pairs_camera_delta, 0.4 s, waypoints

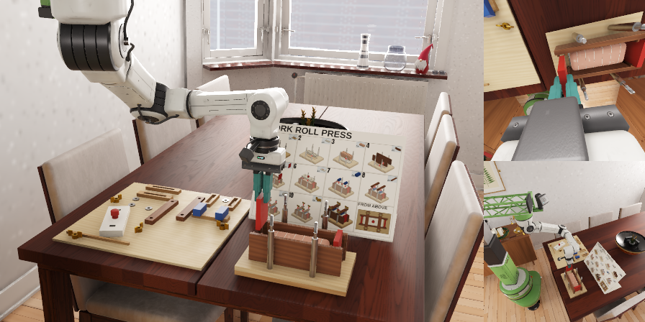R 51 86 1287, -2 94 33, 95 13 -30, 11. Base. Camera 694, 2 -94 -33

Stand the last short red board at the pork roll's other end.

position x=-1 y=+45 z=+16 grip=-11
